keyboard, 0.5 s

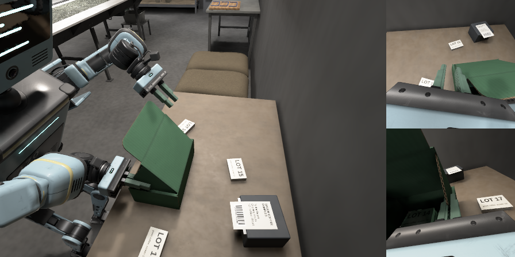R -151 519 320, 96 20 -19, -19 0 -98, 2. L -85 392 565, 68 68 -27, -47 13 -87, 22. Base. Camera 625, -2 68 73, 100 3 0

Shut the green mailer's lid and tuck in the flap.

L> d10 r15 s36 i10 e17 j5 z13
